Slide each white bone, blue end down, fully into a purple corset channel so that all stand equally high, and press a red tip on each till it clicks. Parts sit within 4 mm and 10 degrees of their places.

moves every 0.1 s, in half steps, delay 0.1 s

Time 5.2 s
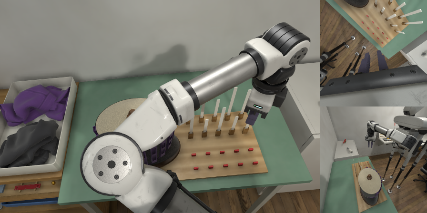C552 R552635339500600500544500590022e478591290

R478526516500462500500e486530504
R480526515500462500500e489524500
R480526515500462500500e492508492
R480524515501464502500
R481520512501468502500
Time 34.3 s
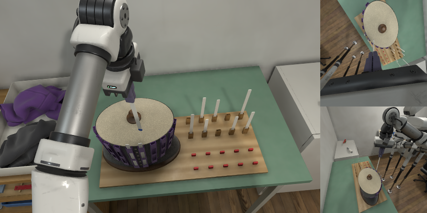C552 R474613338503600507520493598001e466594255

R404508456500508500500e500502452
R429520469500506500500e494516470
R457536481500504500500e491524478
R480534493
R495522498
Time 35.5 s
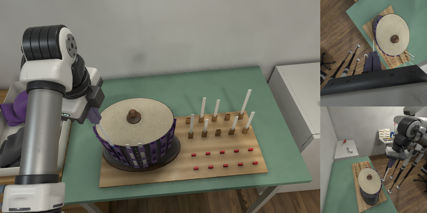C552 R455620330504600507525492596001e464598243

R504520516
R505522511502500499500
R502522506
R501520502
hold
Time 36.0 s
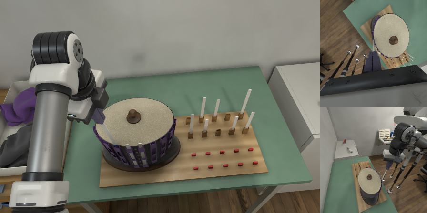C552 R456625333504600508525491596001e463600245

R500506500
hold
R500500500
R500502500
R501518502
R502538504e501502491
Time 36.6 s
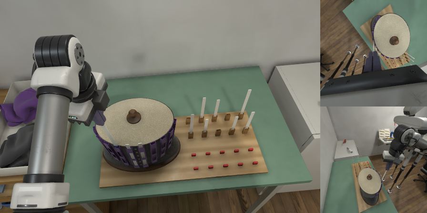C552 R456627333505600508525491596001e463601245

R502558506e502498484
R504568505e497510488
R504576505e492528490
R502578506e491536493
R502578506
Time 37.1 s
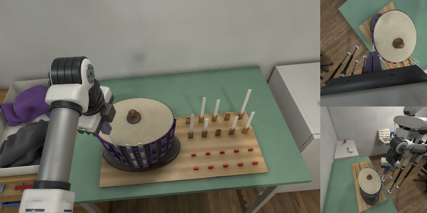C552 R457641334504600508525491596001e462604242

R504576505
R504572505
R504562505
R503544503
R501526502
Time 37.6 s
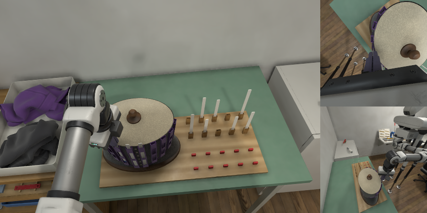C552 R457660335504600508525491596001e460613241

R501512502
R501506502499502498500
hold
hold
R502502499500500500515
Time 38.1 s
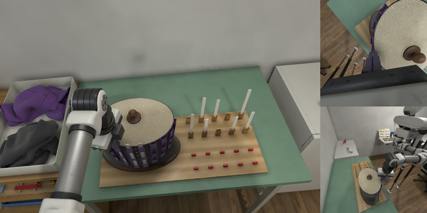C552 R457663335504600508525491596001e460615242

R500500500
R500498500
hold
hold
hold
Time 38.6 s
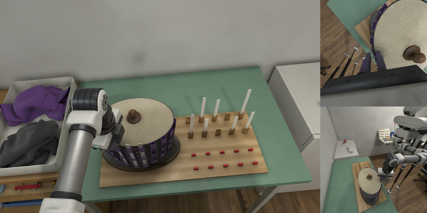C552 R457663335504600508525491596016e460615242

hold
hold
R500476500500500500506
R504452500
R524432510500498500500
R548430521500496500500
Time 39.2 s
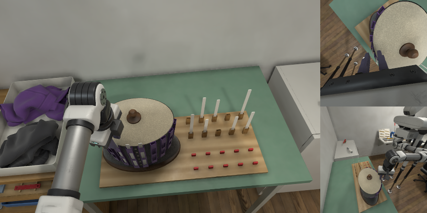C552 R458657335504600508525491596022e460612242

R573448535498494501500
R589476543498492501500
R598496548497492499500
R601500549497492499500
R601500549498494501500
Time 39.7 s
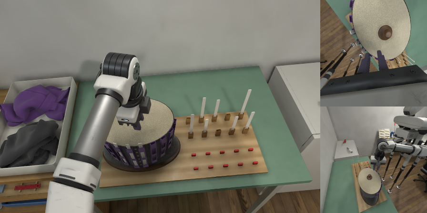C552 R479648346504600507519493598022e462604253

R600500547498494501500
R598500548500492500500
R599500550500492500500
R599500550498492501500
R599500550498494501500e538478582
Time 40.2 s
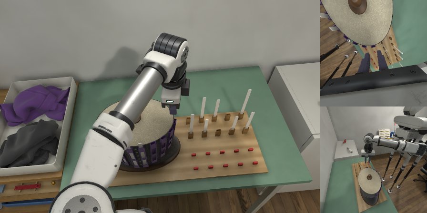C552 R505648359503600505513495599022e467600272

R599500550500494500500
R601500549500492500500e542502584
R601500549498492501500e545518592
R601500549498492501500e551514587
R599500550500492500500
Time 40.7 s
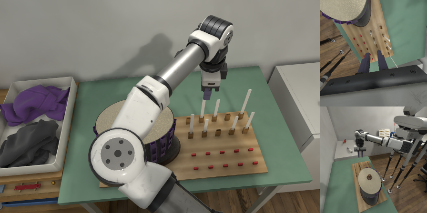C552 R531648372501600503506497600022e477598294

R598500548500492500500
R598502548500494500500
R599508550498494501500
R599516550498492501500
R595528547500490500500
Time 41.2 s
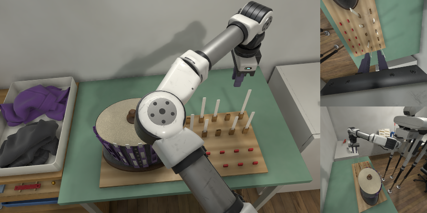C552 R556649385501600501500499600022e495598314

R582548540500490500500
R563562532498492501500
R536562520
R514550507500496500500
R500530500502498499500
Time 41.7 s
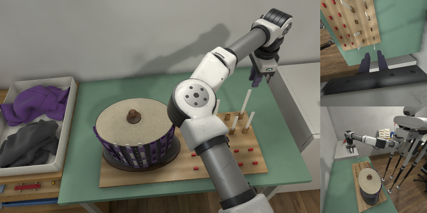C552 R572662394500600499493501600022e511605327

R497514499
R500506500
hold
hold
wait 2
R498512501
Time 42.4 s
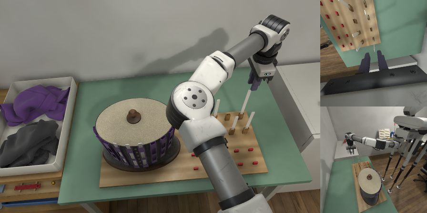C552 R572665393500600500492500600022e511607328

R498526501
R498536501
R500538500
R500532500
R500524500
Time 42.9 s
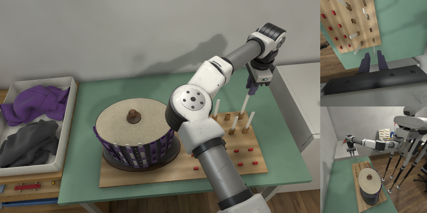C552 R572672394500600500492500600022e510610328

R500514500
hold
hold
R500500500500500500478
hold
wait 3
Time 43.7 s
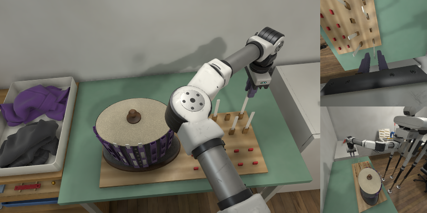C552 R572675394500600500492500600022e510611328

hold
hold
hold
R500476500
R499448498
